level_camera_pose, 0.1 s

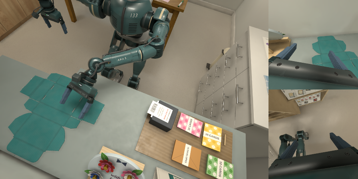R -435 646 770, 0 100 0, -93 0 37, 110. L -205 571 205, -44 47 -77, -80 19 57, 110. Base. Camera 741, 9 88 47, 99 -10 0
R391662443500600500407500537110 L449643301456547423420519557110 B500500500

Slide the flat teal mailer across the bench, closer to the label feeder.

L454648301466558426412506546110
